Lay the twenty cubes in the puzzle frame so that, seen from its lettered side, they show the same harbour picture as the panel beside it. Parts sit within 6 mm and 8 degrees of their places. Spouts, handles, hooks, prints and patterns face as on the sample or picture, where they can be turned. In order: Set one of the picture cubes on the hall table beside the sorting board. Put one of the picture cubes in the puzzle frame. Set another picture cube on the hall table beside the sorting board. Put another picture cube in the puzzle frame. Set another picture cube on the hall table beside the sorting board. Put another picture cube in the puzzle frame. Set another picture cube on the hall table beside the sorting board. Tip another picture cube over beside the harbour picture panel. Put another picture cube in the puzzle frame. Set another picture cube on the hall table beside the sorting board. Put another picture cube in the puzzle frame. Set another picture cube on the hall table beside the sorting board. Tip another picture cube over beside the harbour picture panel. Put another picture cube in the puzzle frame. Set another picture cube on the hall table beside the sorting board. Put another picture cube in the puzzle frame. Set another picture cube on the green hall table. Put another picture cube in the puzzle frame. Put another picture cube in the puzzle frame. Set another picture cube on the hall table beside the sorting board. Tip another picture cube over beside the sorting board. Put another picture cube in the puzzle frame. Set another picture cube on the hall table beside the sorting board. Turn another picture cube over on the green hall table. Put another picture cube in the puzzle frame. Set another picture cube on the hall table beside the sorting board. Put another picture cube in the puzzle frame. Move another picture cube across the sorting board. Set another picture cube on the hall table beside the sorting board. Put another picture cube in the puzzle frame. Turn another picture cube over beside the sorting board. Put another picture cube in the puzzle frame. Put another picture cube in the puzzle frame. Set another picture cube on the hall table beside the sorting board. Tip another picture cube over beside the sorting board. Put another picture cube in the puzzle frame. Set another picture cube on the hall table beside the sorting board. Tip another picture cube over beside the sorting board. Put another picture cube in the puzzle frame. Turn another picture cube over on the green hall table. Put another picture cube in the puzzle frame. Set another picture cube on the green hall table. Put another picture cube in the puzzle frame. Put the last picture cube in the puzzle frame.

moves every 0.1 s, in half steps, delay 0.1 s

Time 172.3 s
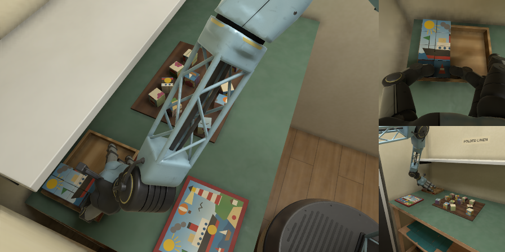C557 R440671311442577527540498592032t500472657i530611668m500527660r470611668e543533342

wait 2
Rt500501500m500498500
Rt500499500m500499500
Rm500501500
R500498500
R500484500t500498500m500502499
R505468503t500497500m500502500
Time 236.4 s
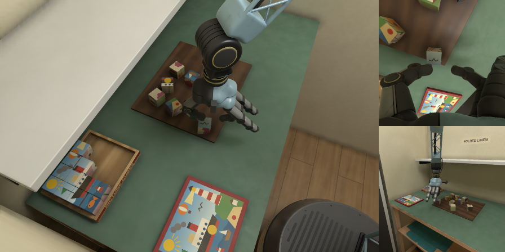C557 R517664362505600499599495491039t500468658i530623659m500531660r470622659e589508378

Re523528534
Re528534539
Re530536540
Re530542540
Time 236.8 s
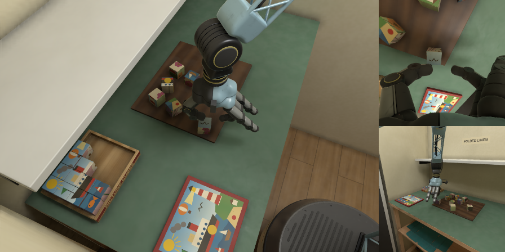C557 R517664362505600499599495491039t500468658i530623659m500531660r470622659e593512383

Re530544540
Re530544538
Re528548537
Re529550535
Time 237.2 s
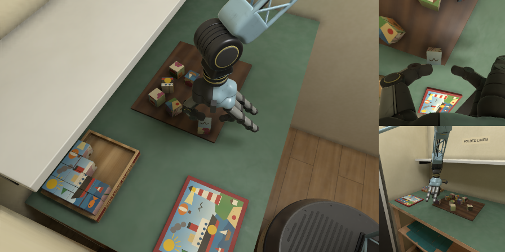C557 R517664362505600500599495491039t500468658i530623659m500531660r470622659e599521391

Re529550533
Re529556533
Re531560534
R502500500500502500500e530564532
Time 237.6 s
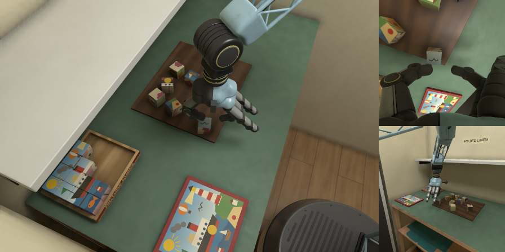C557 R517664362505600499599495491039t500468658i530623659m500531660r470622659e604531398

Re527562527
Re525562524
Re522566521
Re522568520
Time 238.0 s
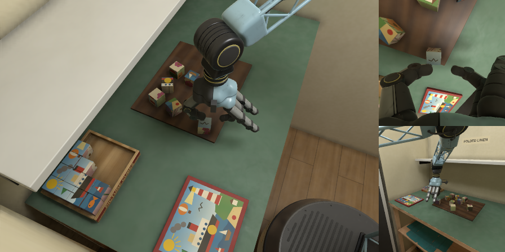C557 R517664362505600499599495491039t500468658i530623659m500531660r470622659e610544404

Re521570517
Re521572515
R500500500e518572512
Re520576511
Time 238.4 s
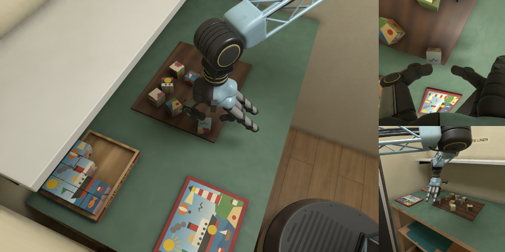C557 R517664362505600499599495491039t500468658i530623659m500531660r470622659e614558407

hold
R500504500
hold
Re522610501
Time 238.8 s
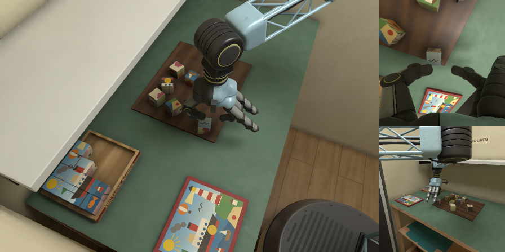C557 R517664362505600499599495491039t500468658i530623659m500531660r470622659e617567409

hold
hold
hold
hold
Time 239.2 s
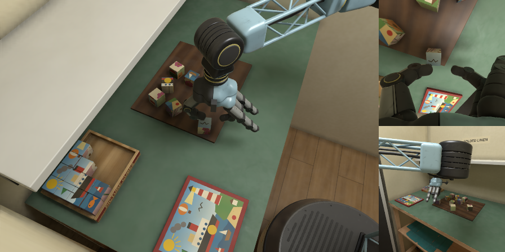C557 R517664362504600499599495491039t500468658i530623659m500531660r470622659e620582409

R500500500
hold
R495500503
R486502507e489508495
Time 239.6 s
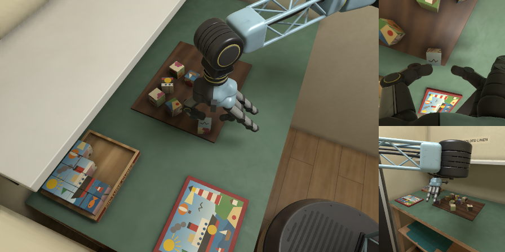C557 R517664362505600499599495491039t500468658i530623659m500531660r470622659e619581409

R479508512
R479520512
R484524509502500500500
R493514504
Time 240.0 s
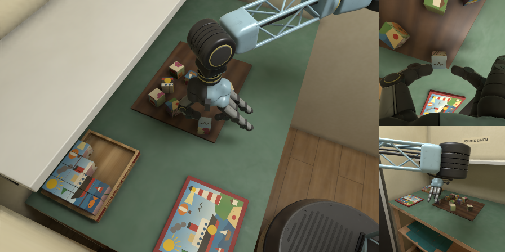C557 R513667364505600499599495491039t500468658i530623659m500531660r470622659e617583408

R498502501
hold
hold
hold
hold
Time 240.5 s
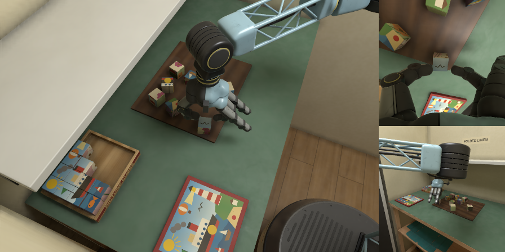C557 R513668365505600500599495491039t500468658i530623659m500531660r470622659e616583408

hold
R498510500
R499520498e499520498
R499526498e500520498
R500522498500502502500t500502501i500502498m500498500r500502498
R500514500t500505501m500495500
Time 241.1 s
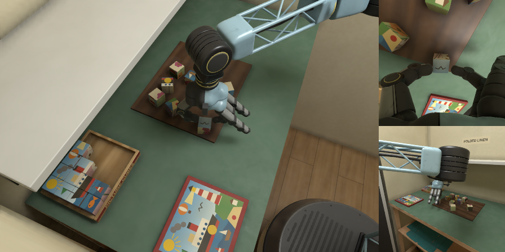C557 R513671365505600500599495491039t500468658i530623659m500531660r470622659e616586407

R500508500500500500500t500505500
R500504500t500500499m500498500r500503497
Rt500500499i500501499m500498498r500502498
R502500500i500499501r500499501
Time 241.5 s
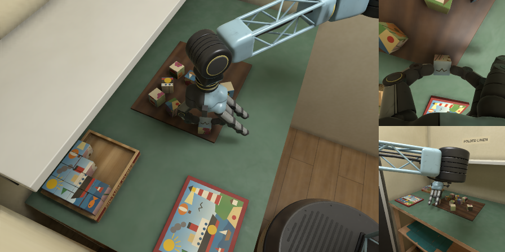C557 R512673365504600500599496490034t500471658i530622660m500528661r470621660e616586407

R500498500t500502500i500497502m500497499r500498502
Ri500497502r500498502
R500496500i500497502m500498500r500498502
R500496500i500495504
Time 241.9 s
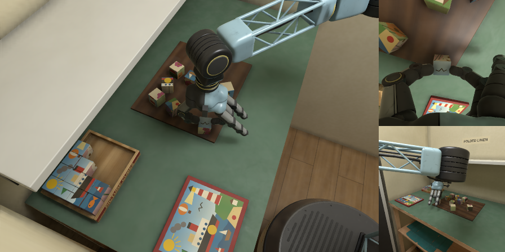C557 R513673365504600500599496490032t500471658i530618663m500526659r470619662e616586407

R500492500i500494505m500498500
R500478498t500502499r500499500e503492503
R503460497i500498501e501484502
R518438486500496500500i500502498m500497499r500498501e515468508
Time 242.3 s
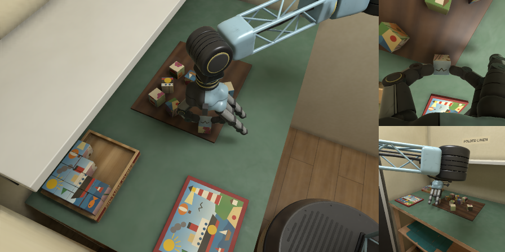C557 R513670364504600500599496490032t500471658i530613667m500526660r470616664e616585408

R536426469500490500500r500495504e522460509
R566450444500480500500i500499501e535474510
R589490424500474498500i500496502e539496509
R585536425499476498500r500499500e534518506
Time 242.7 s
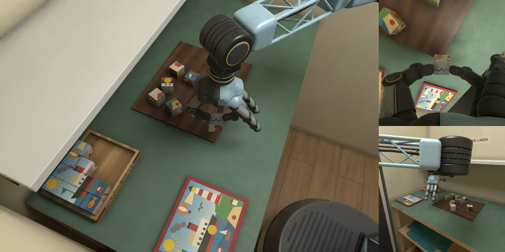C557 R519659359504600501600496497032t500471658i530614665m500526660r470613666e620579409

R566566444499482498500e522536501
R536574469498490500500e513536499
R515564489r500499500e505534497
R502538499e497522495
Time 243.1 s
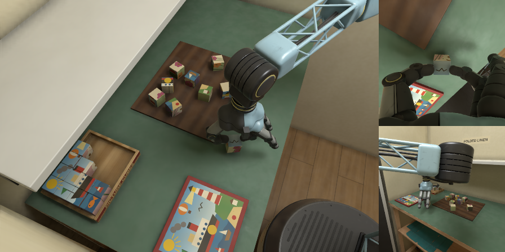C557 R533671347504600501599496511032t500471658i530610668m500526660r470612667e626584410

R500520500e499512498
Re500502500
R500502500
hold
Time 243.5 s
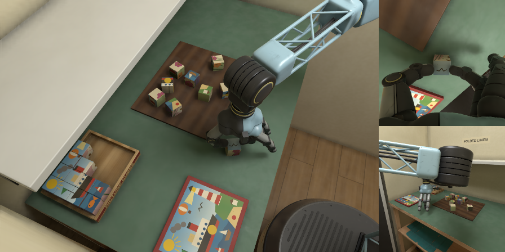C557 R533674347504600501599496510032t500471658i530610668m500526660r470610668e626587410

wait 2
Rt500501500m500498500
Rt500501500m500499500
Rt500499500m500501500
R500498500
R500484500t500498500m500502500
R500470500500506500500t500497500i500503498m500503500r500503498e498488500
R500468500502530499500t500494500i500509494m500506500r500509494e498496500
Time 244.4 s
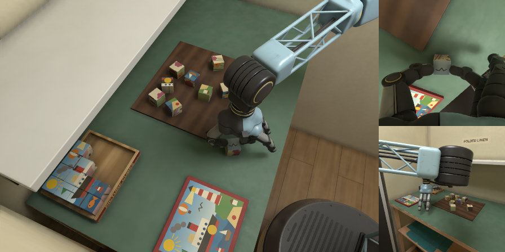C557 R533673347504600501599496510033t500470658i530610668m500527660r470610668e626586410

R500480498506556499500t500499500i500510493m500501500r500511492e496504499
R499492498508574500500i500509493r500510492e490506498
R499498498509580498500i500507494r500507495e486510497
R498500500509582496500i500505496r500505497e481518494
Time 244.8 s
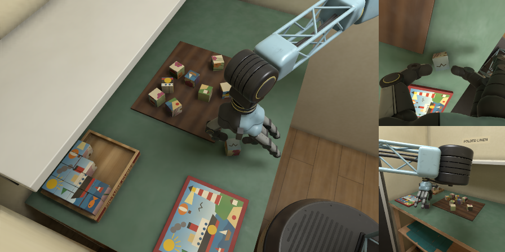C557 R533669347505600503597496478039t500467658i530619661m500530660r470620661e625586410

R499500498507584496500i500504497
R499500498507584496500e483514494
R498500500506584493500e485516494
R498502500506582491500e483526492
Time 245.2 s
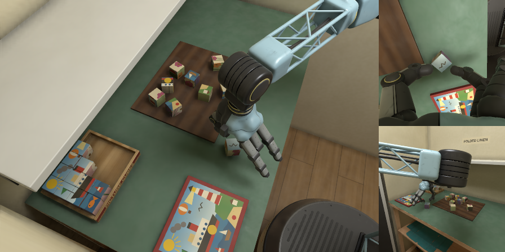C557 R533669346510599504569496428037t500468658i530625657m500529660r470624657e622589409

R498500500504582491500
R498500500502582490500e495524495
R498498501502584490500e501524496
R500502500500584490500e505530495
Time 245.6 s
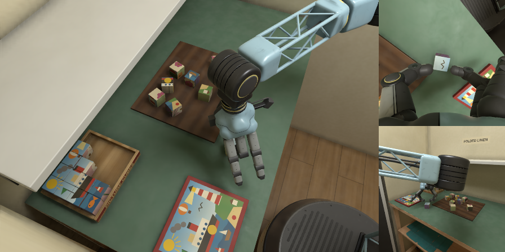C557 R533669346517599499518496402037t500468658i530625657m500529660r470624657e620593407

R500500500499582487500e509528496
R500500502495580485500
R499502504491580484500e519532496
R499502504486580480500e524518502
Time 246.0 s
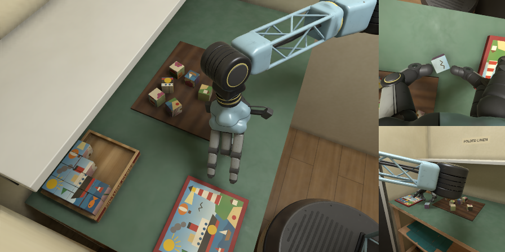C557 R533669346522597487461497408037t500468658i530625657m500529660r470624657e621598407

R501502504480578479500e529498507
R499500506472574477500
R501502504464570477500e549520503
R503504505459566480500e563528502
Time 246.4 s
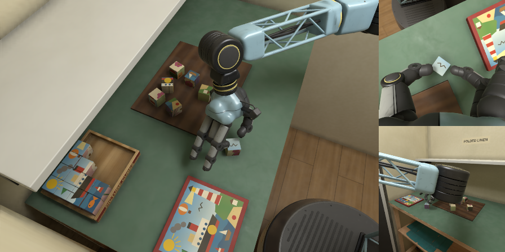C557 R533669346523590464418498442037t500468658i530625657m500529660r470624657e627600407

R503504507458560484500e569520504
R503502505465548492500e562504506
R503502503476534497500
R502500500488518499500
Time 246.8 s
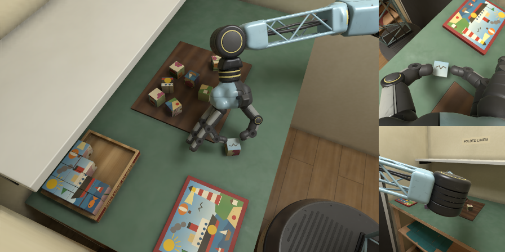C557 R533669347511574434402498481037t500468658i530625657m500529660r470624657e639604408

hold
hold
hold
hold
